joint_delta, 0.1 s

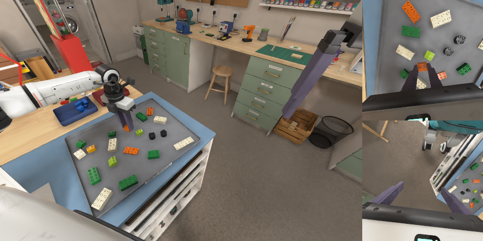R joints 109 36 -73 97 -69 115 -111, 410 -162 1188, 0 0 -100, 0 100 0, 128. L joints 68 62 -75 84 -100 84 16, 491 419 871, 1 1 -100, -9 -100 -1, 30. Torso joints 396. Base. Head 20 45. Camera 146 28 1367, 66 24 -71, 34 -94 0

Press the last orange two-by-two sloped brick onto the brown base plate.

L471587508560519482532470 B500500500 E499500
